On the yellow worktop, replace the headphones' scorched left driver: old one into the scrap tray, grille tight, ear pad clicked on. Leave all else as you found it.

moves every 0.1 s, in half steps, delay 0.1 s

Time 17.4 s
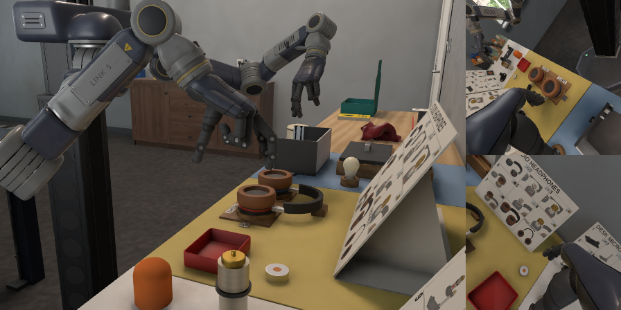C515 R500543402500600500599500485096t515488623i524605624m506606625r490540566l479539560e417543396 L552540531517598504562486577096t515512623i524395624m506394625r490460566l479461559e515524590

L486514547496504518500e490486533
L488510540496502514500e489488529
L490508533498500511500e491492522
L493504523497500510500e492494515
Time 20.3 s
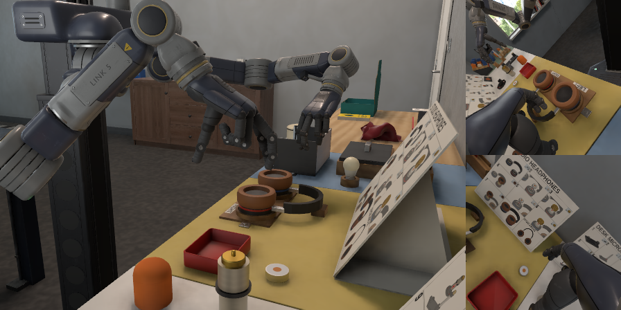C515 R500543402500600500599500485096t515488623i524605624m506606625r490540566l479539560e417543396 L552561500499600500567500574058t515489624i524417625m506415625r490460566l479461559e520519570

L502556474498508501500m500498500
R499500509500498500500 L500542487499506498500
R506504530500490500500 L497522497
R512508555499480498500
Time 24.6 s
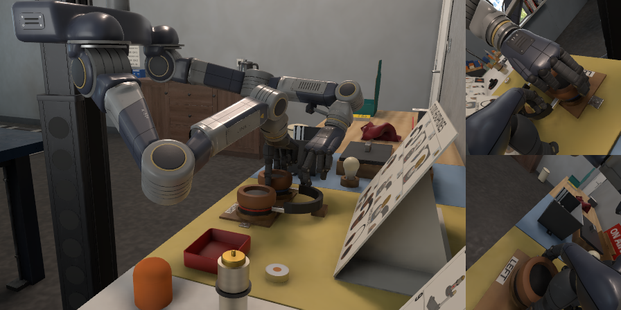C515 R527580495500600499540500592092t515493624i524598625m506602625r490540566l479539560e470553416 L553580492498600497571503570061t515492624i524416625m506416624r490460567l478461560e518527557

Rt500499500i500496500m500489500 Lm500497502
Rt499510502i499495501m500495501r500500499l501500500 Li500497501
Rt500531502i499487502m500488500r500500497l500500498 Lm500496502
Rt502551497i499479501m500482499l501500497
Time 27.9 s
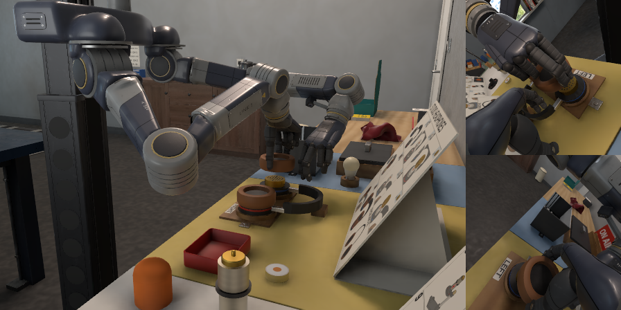C515 R527567489500600500543500590081t516499625i524595626m506596626r490542556l478542551e471547412 L553576492500600500571500570063t515492624i524415625m506414625r490460567l478461560e518525559

R498494446498536501500e464500474
R500498456498538501500
R501498460500538500500
R499498460500536500500
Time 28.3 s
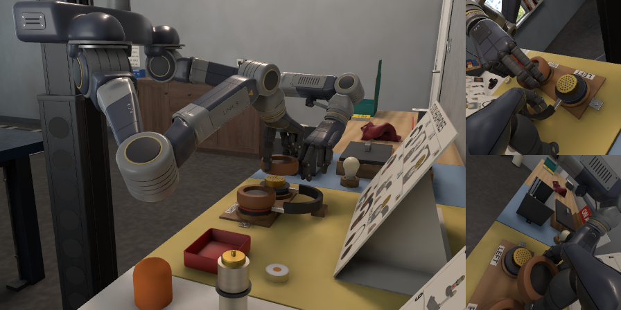C515 R527565476500600500565500576081t516499625i524595626m506596626r490542556l478542551e463548406 L553576492500600500571500570063t515492624i524415625m506414625r490460567l478461560e518525559

R499498458500536500500
R499500458500538500500
R499500460498538501500
R499500460498536501500e482498491 L499498503
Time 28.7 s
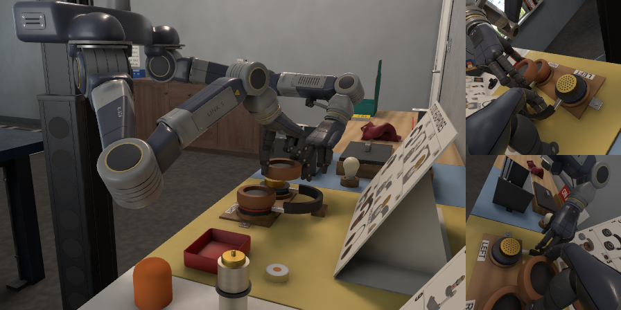C515 R528565467500600501584499555081t516499625i524595626m506596626r490542556l478542551e456550404 L553576492500600500571500570063t515492624i524415625m506414625r490460567l478461560e518525559

R499498460500536500500t502546495
R499498458500536500500
R500498458498538501500
R501498460498538501500
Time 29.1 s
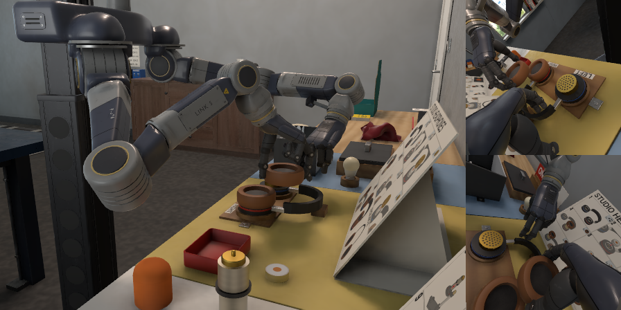C515 R528565457500600501596500529081t516499625i524595626m506596626r490542556l478542551e451551403 L553576492500600500571500570063t515492624i524415625m506414625r490460567l478461560e518524559

R499498460500536500500
R499500460499536498500
R499500460497538499500e495498497
R499498460498538501500e501494496
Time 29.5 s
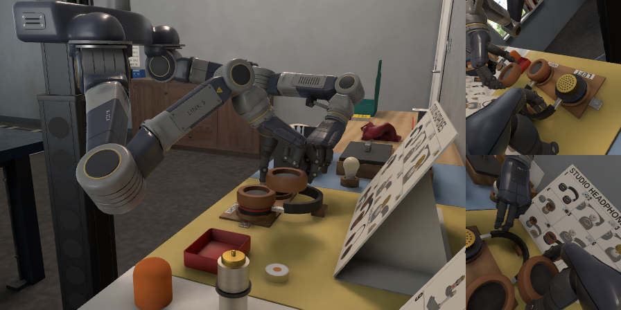C515 R528565448501600500600499501081t516499625i524595626m506596626r490542556l478542551e449552403 L553576492500600500571500570063t515492624i524415625m506414625r490460567l478461560e518524559

R499498460500536500500e501496497
R499500460500536500500
R499502458500536500500
R499506460500538500500
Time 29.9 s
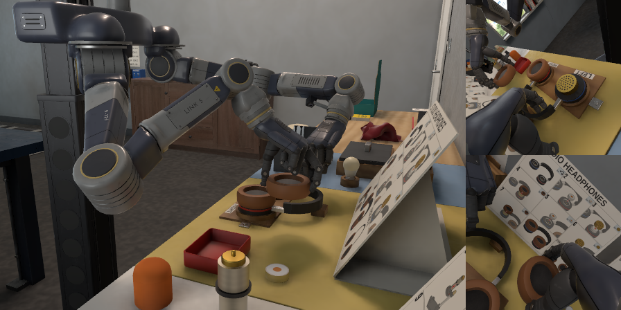C515 R528565438500600500596500472081t516499625i524595626m506596626r490542556l478542551e448552402 L553576492500600500571500570063t515492624i524415625m506414625r490460567l478461560e518525559

R499516460498538501500
R500530462498536501500
R499554466498530501500e483522512
R499574477500522500500e474530515
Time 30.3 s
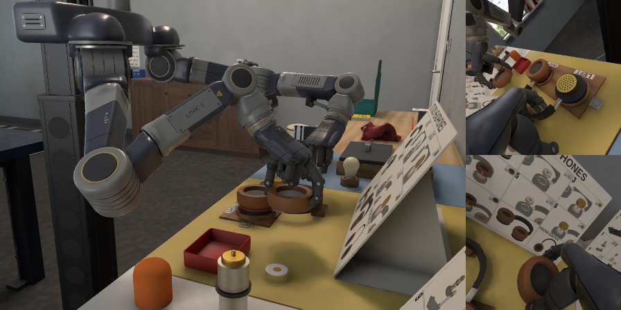C515 R528569429500600500584500446081t516499625i524595626m506596626r490542556l478542551e448554404 L553576492500600500571500570063t515492624i524415625m506414625r490460567l478461560e518525559

R498572488500512500500
R499560498
R499542503
R499526503 L495498504500502500500
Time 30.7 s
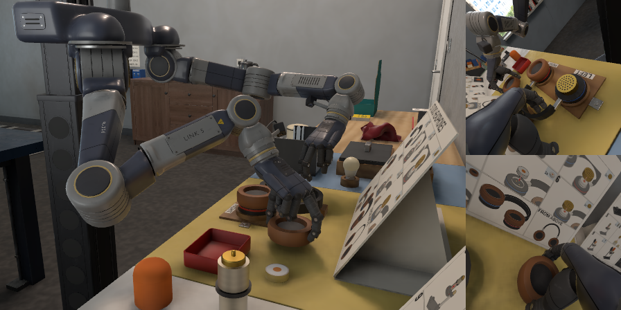C515 R528585425500600500578500438081t516499625i524595626m506596626r490542556l478542551e442561407 L553576492500600500571500570063t515492624i524415625m506414625r490460567l478461560e518525559

Rt501546495m501478498 L484494503500512500500
R498502501 L474490505500524500500
L463488504500536500500
L455488505500542500500e500490487
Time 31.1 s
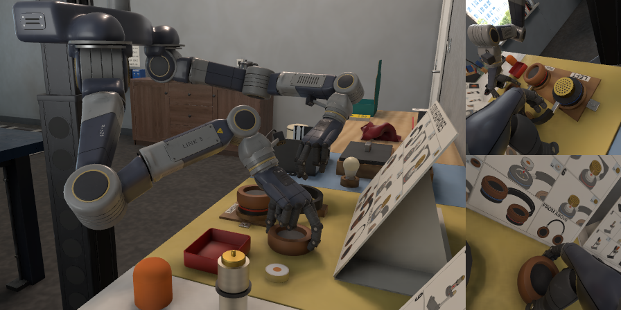C515 R528588426500600500578500438081t515499625i524595626m506596625r490542556l478542551e440562409 L550575492500600500578500563063t515492624i524415625m506414625r490460567l478461560e518524558

L451490504500546500500e499488490
L451494506500548500500
L449496507500548500500
L451500506500546500500
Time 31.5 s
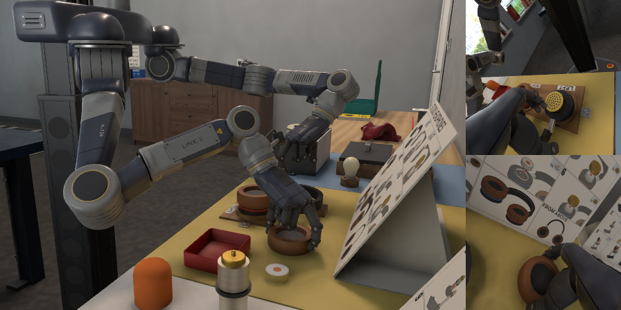C515 R528588426501600500578499438081t515499625i524595626m507596626r490542556l478542551e440562409 L540573493500600500594500533063t515492624i524415625m506414625r490460567l478461560e518523556

L453504505500544500500
L457506504501540502500
L466506505501532502500
Rt504546495i497475500 L476504504500522500500
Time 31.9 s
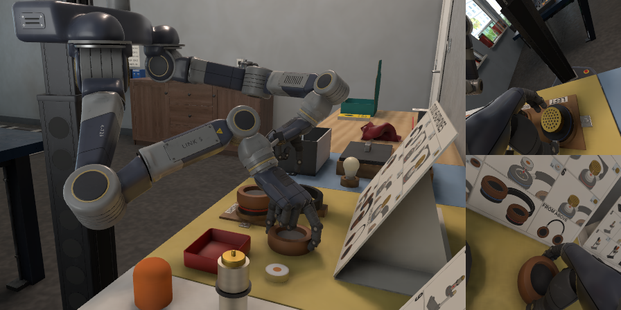C515 R528588426501600500578499438081t514499625i524595626m507596626r490542556l478542551e440562409 L530574494500600500600500500063t515492624i524415625m506414625r490460567l478461560e518524554

L486502503500512500500e501494496
hold
hold
hold
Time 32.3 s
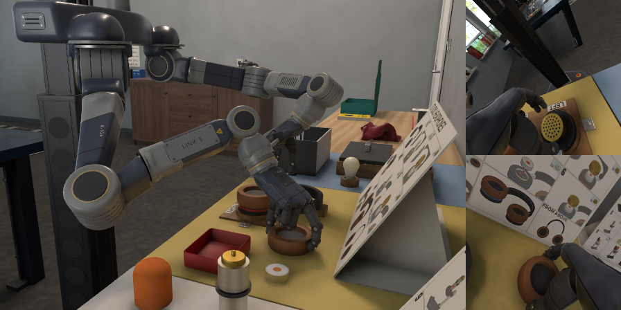C515 R528588425501600500578499438081t515499625i524595626m507596626r490542556l478542551e440562409 L527575494500600500599500489063t515492624i524415625m506414625r490460567l478461560e518524554

Rt501524501i498487501m500489500 L499516503
Rt499500500i500499500m500499500 L499532503
Rt500498500i500501500m500501500 L498532501
Rt500498500i500503500m500503500 L498520501
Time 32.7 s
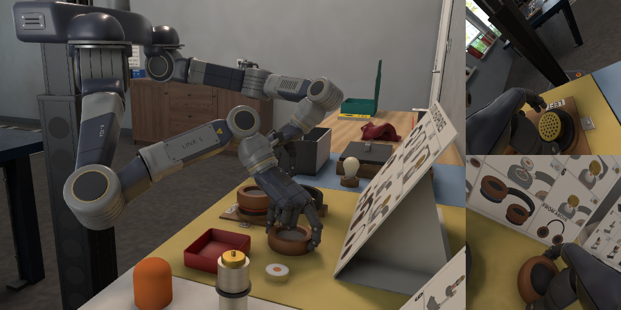C515 R528588425501600500578499438082t515499625i524596626m507596626r490542556l478542551e440562409 L527577495500600500599500489063t515492624i524415625m506414625r490460567l478461560e518525553

R497500503t500498500m500503500 L499510503
Ri500502500
hold
Lt500496500i500505500m500504500
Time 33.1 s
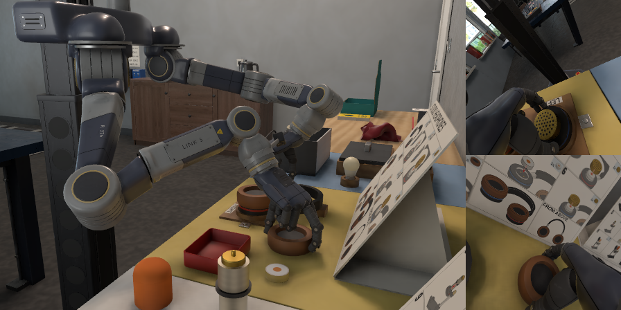C515 R528588426500600500578500438090t515495625i525600625m506600625r490542556l478542551e440562409 L527582494500600500599500489063t515492624i524415625m506414625r490460567l478461560e517527553

Ri500500501 Lt500488500i500512500m500512500
Lt500488500i500512500m500512500
Lt500489500i500511500m500512500
Ri500497500 Lt500495499i499503499m500503499r500500499
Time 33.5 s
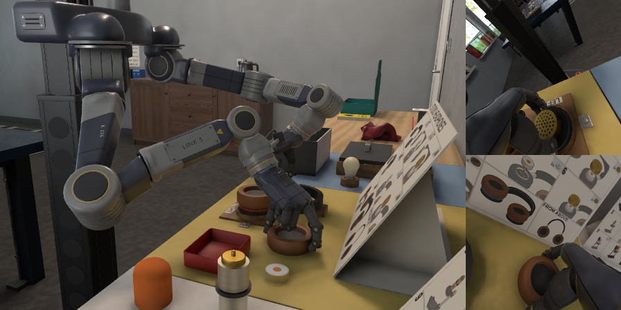C515 R528588426500600500578500438092t515494625i525602626m506600625r490542556l478542551e440562409 L527581494500600500599500489047t515486625i524423626m506423626r490460567l478461560e517527553

Lt502477496i498510498m500509497r500500497l501500498
Rt501502500i499497500 Lt504462489i498517496m499516494
Rt501504501 Lt504457486i498521495m499519493r500500497l501500497
R499496503 Lt505457485i498523494m499521492r500500497l501500497
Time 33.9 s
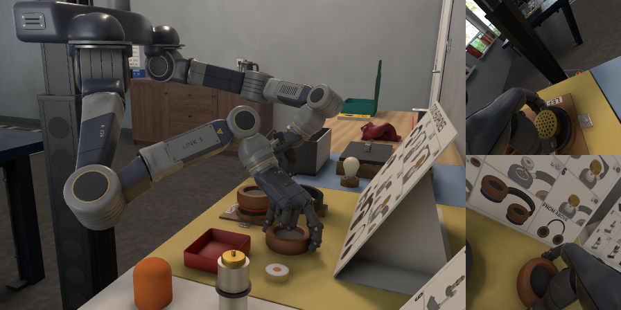C515 R528588426500600500578500438092t515492624i524598627m506600625r490542556l478542551e440562409 L527582494500600500599500489045t515484624i524424625m506424625r490460564l479461558e517527553

R499476503t501505502i500500499 L498498501500494500500m500522492r500500497
R498452501t500503501i500505498m500496500r500498510l501497509e520478485 L498498501500486500500i497523494r500500497l500500498
R498436501t500502501m500488500e527468480 L499498503500474500500r500500497l500500498
R499430503t500502501i500506499e532466483 L499498503500462500500
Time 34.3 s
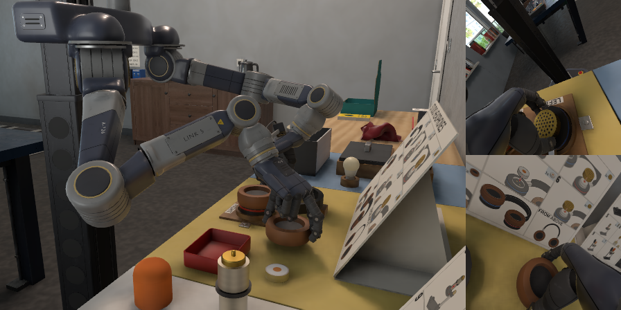C515 R528581425500600500578500438093t515491624i524599626m506598625r490541561l479540555e442560407 L527582494500600500600500496044t513483624i525424625m506424625r490460561l479461555e517527554

R499438503t500501500i500504499m500488500e529472486 L499498503498444501500r500499497l500499498
R499454503t500511503i500499501m500498500e522478490 L498498501497426499500
R499474503t500530504i499488503m500491499r500500498l500501498 L498498501500410500500t510458485l500499498
Rt501547502i499480504m500484498r500500497l501500497 L499500503500400500500e483528599
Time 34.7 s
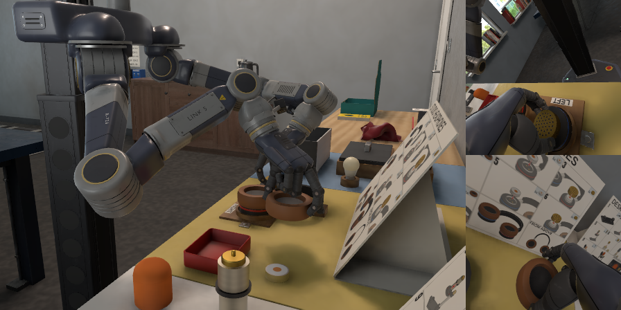C515 R528570426500600500578500438091t515491624i524602626m506593626r490541566l479539560e448554404 L527581494500600500591500542044t513483624i525424625m506424625r490459558l479460553e517531566

Rt501546499i499480503m499475496 L499498503500398500500i496523494r500499499l500499499
Rt501541499m500473496r500500497l501500497 L497498505498398501500e471520590
Ri498479503m500472496r500500497 L497500503498402501500
Rl500500497 L499498503500408500500t502458485m500521493r499499499l500499499
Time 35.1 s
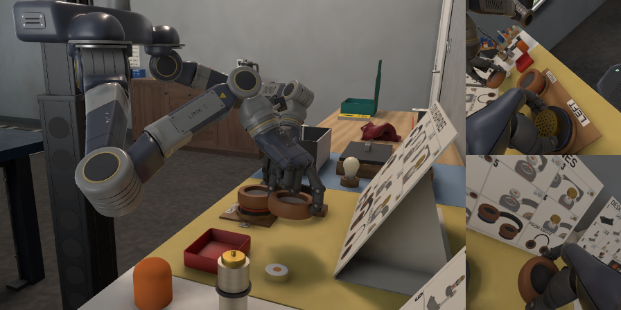C515 R528570426500600500578500438082t515500626i524598627m506596626r490540562l479539556e448553404 L528581494500600500536500593044t518483624i524424625m505425625r490458557l478459552e513537587

Rr500500497l500500498 L498498501500414500500
L498498501498416501500
Ri498481503r500501497l500501498 L496498501498416501500e492512507
R498498501 L496498501500416500500
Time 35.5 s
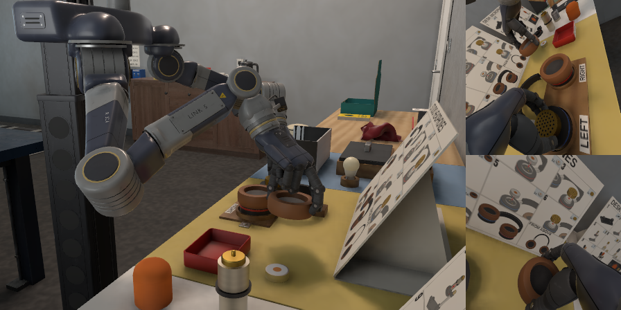C515 R528570426500600500578500438083t515499626i524598627m506596626r490540559l479539554e448553404 L528581495500600500480500598044t517483624i524424625m505425625r490458556l478458551e509537596

L498498501500414500500
Rm500474496r500501498l500501499 L500498500500408500500
L500498500500400500500e517522425
L500498500500396500500t501458485r500499500
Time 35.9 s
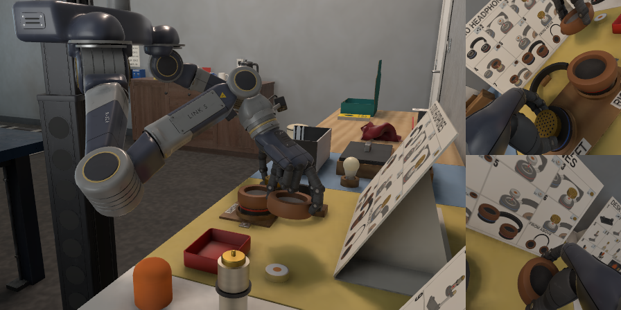C515 R528570426500600500578500438083t515498626i524598627m506595626r490542557l478541552e448553404 L527581495499600500418500557044t517483624i524424625m505425625r490458556l478458551e509542590

Rr499501499l500501499 L500498500502396499500t501463489i498520496m500518495e513518396
L498500501502412499500t500484497i499509499m500508498
L497500503502432499500t502501500i500499500m500500499r500501500
L497500503503460501500t502502500i500498500m500499500r500501500e500502458
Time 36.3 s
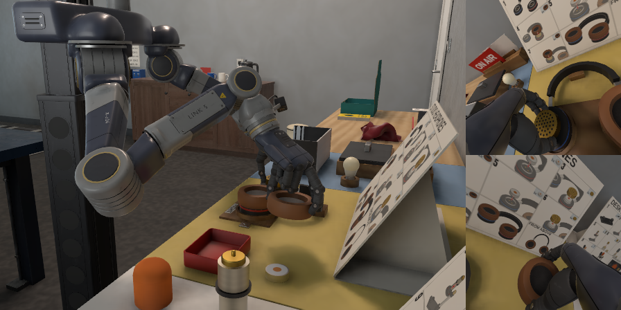C515 R528570425500600500578500438083t515498626i524598627m506595626r490542556l478542551e448553404 L528581494500600499400500491045t515484624i524424626m505424626r490457556l478458551e511546570

Lt502502500i500497500m500497500
L499498503502510499500t501503500i500496500m500496500
L499498503502528499500t500508500i499492500m500491500r500501504l500502503
L499500504500554500500t499506500i499494500m501494500l500501503
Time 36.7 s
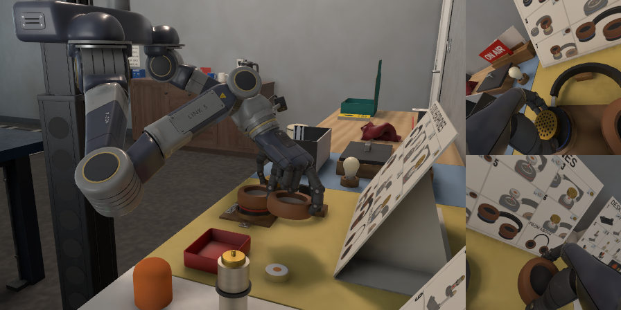C515 R528570426500600500578500438083t515498626i524598627m506595626r489543556l478542551e448553404 L527581494500600500401500486053t517488624i524420626m505420625r490458556l478458551e511546566

L497500503500578500500t499503500i499498500m501497500r500503505l501502506e499486585
L497500503500594500500t499499500i500501500m501501500r500501505l501500504
L499500503500604500500t499498500r500500504e487476599
L499498503500602500500r500499503l500500502e487468587
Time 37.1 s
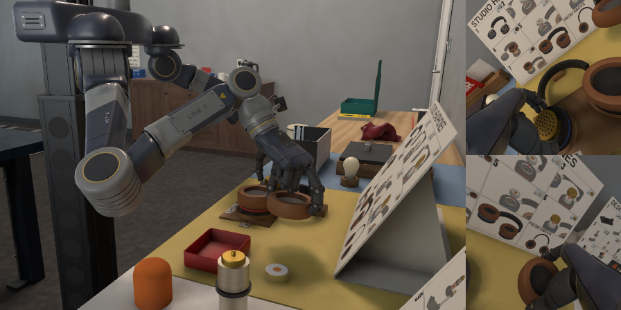C515 R528570426500600500578500438083t515498626i524598627m506595626r489543556l478542551e448554404 L527582494500600500411500546061t515492625i524416626m506416626r490460562l478460556e511544582

L499498503498594501500r500500502e493456566
L499500503498588501500r500500502
L499498503498584501500l500500501
L501498502498582501500
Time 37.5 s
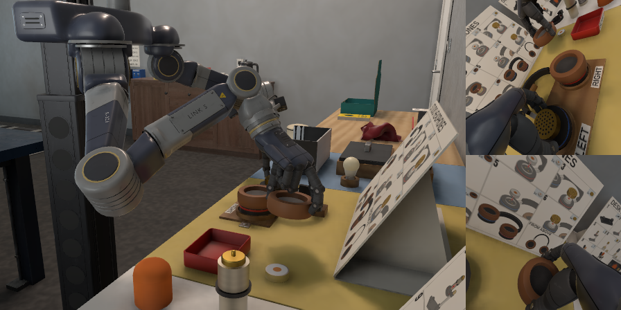C515 R528570426500600500578500438083t515498626i524598627m506595626r489543556l478542551e448553404 L527582495500600501462499593060t515491625i524416626m506416626r490460565l478460558e510536596

L500498500498582501500
L499498498498586501500l501501501
L498498501500590500500
Rt501540499i497481502m501474496r500501500 L498498501500598500500e526494428
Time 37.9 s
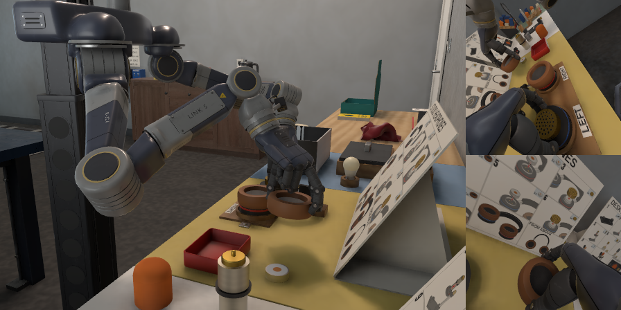C515 R528570426500600500578500438083t515498626i524598627m506595626r489543556l478542551e448553404 L528581495500600500525500597060t515491625i524416626m506416626r490460566l478460559e511535593

L498498501500606500500
L498498501500610500500e528472395
Rt501542499m501477496 L498500501500608500500t500496500i500504500m500504500e522458391
L498498501499598498500t500494500i500503500
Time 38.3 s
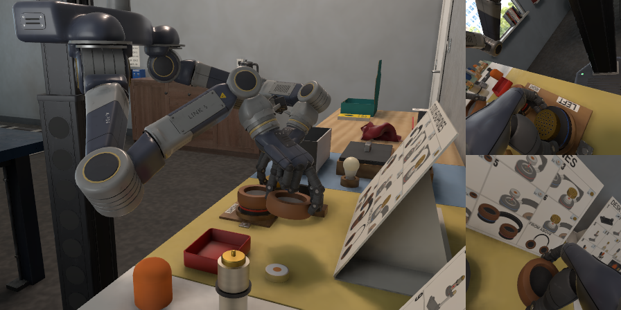C515 R528570426500600500578500438084t514496625i524596627m506593626r490543556l478542551e448554404 L527581494499600500587501550059t515491625i524416626m506416626r490460566l479461559e517532575

L499498503499586498500t501480498i499509499m500510498r500500498l500500498
L499500503502564499500t500494499i500503499m500503499r500499500l500501500e497478429
L499498503502542499500t500502500i500499500m500499500r500500501l500500501
Rt503543500i497483502 L499498503501522497500t499504500r500500501l500500501
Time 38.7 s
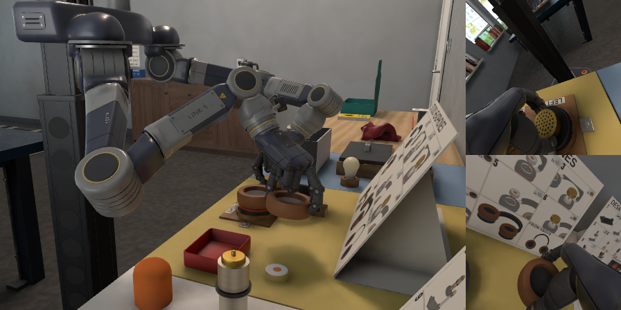C515 R528570426500600500578500438084t513496625i524596627m506593626r490543556l478542551e448553404 L527581494499600499600501495048t516484624i524421625m506421625r490460565l479461559e518526556

Lt499504500m500499500
L499500503500500500500t499502500
Lt500501500
Rt504543500 Lt500499500i500501500
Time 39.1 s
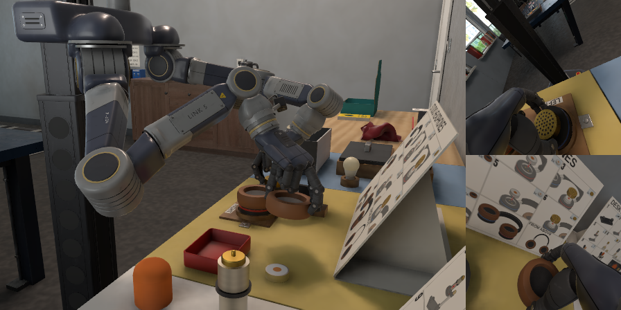C515 R528570426500600500578500438084t513496625i524596627m506593626r490543556l478542551e448553404 L527581494499600500599501489053t515488624i524419625m506419625r490460566l479461559e518525553

hold
hold
L499500504
hold
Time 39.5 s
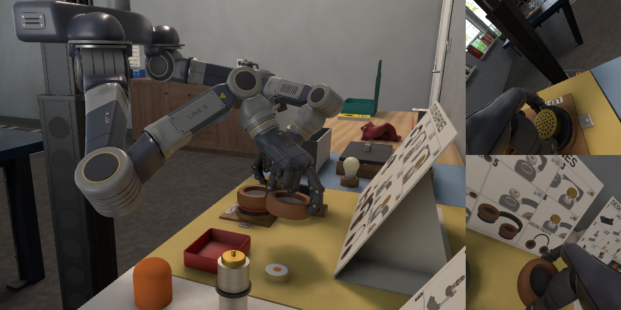C515 R528570426500600500578500438084t514496625i524596627m506593626r490543556l478542551e448553404 L527581494499600500599501489052t515487624i524420625m506419625r490460566l479461559e518525553

hold
Lt500499500i500501500
L497498503500492500500t500495500i500505500
L497498503500482500500
L499498503499462498500t500495500i500505500
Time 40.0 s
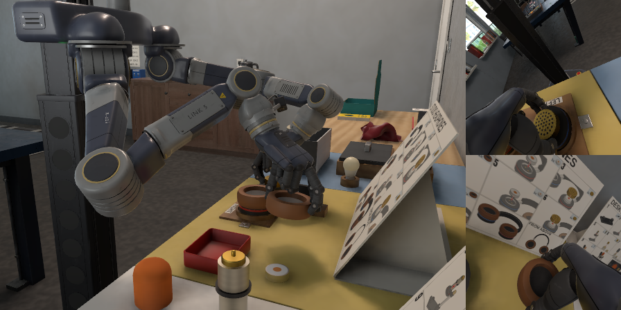C515 R528570426500600500578500438084t514496625i524596627m506593626r490543556l478542551e448553404 L527581495499600500600501492051t515486624i524421626m506419625r490460566l479461559e518525554

L499500503499438498500t501493499m500504499e503516560
L499500503500414500500t502477495i498512498m500512498r500500497l500500498
L499500503500398500500t504462488i498519495m500519495l501500497e490526603
L499498503498392501500t505460486i497522494m499520494r500500497
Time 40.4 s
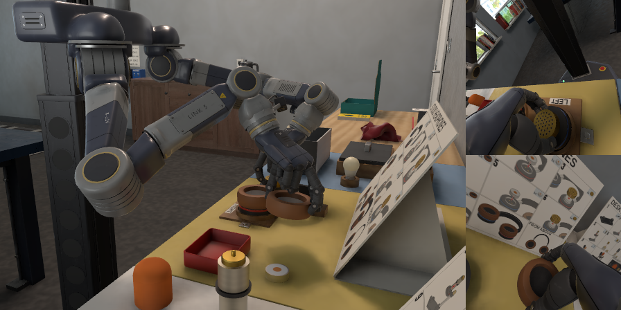C515 R528570426500600500578500438084t514496625i524596627m506593626r490543556l478542551e448553404 L527581495500600500593500536046t514483624i524422626m506421625r490460565l479461559e518529567

L499498503498392501500t505459486i497523494m499521494r500500497l501499497e476518603
L498498501498396501500t505461487i497522495m500520495r500500497
Rt504543500i497483502 L498498501497402499500t504466489i498519496m501517495l500500498e478494571
L498498501497410499500t503471492i498516497m501514496r500500497l500500498
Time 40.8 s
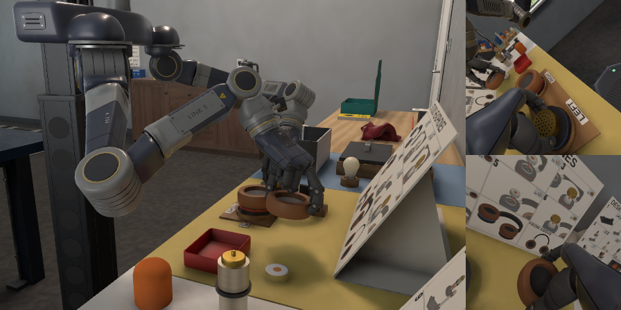C515 R528570426500600500578500438084t514496625i524596627m506593626r490543556l478542551e448554404 L527581495500600501539500592044t515482624i524423625m505422625r490460561l479460555e514533589

L499498503498420501500t502478495i498512498m500510498l500500498
L499498503501424502500t502484497i498509499m500508499r500499497l500499498e495492516
L499498503501422502500t501487498i499508499m500507499l500499498
L498498501500422500500t501489498i499508499m500506499
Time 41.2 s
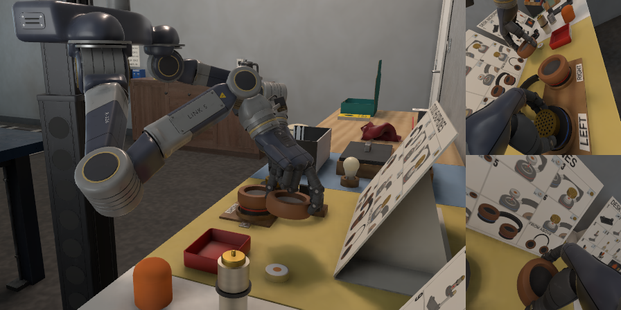C515 R528570426500600500578500438084t515496625i523596627m506593626r490543556l478542551e448553404 L527581495500600500477499597045t515482624i524422625m506421625r490460558l479460553e511529597

L500500500500420500500t501485497i499510498m500508498r500499499l500499499
L500498500500410500500t502478495i498514498m500511497
L500498500499400498500t503469492i498517497m500515496r499499499e519526424
L500498500499394498500t503465490i497519496m500516496r499499499
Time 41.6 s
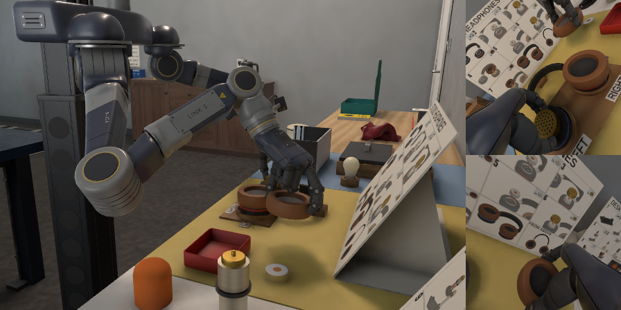C515 R528570426500600500578500438084t515496625i523596627m506593626r490543556l478542551e448553404 L527581495499600500424499565045t515483624i525423625m506422625r490459557l478459551e512533591

L501498502500392500500t502472493i498515497m500513497e514522392
L501498502500410500500t501489498i499505499m500505499r501500500
L499498503502436499500t500501500i500499500m500499500
L499498503502478499500t500502500i500497500m500497500
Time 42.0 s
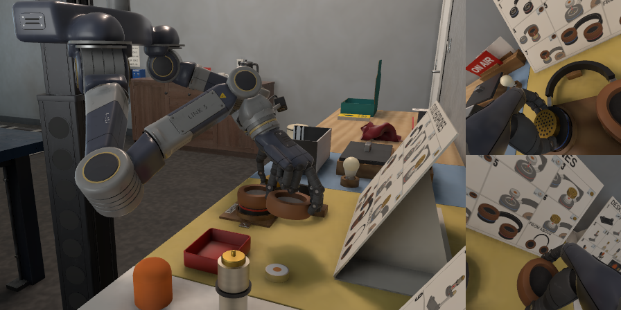C515 R528570425500600500578500438084t515496625i523596627m506593626r490543556l478542551e448554404 L527581495500600499400500496045t515483624i524424625m506422625r490458556l478458551e515539571

L499498503500518500500t500503500i500496500m500496500
Rt501543500 L499498503500554500500t500503500i500496500m500496500e502484556
L499500503500580500500t500505500i500495500m500496500r500502503l500500502
L499500503500598500500m500498500r499501506l500501503e491472598
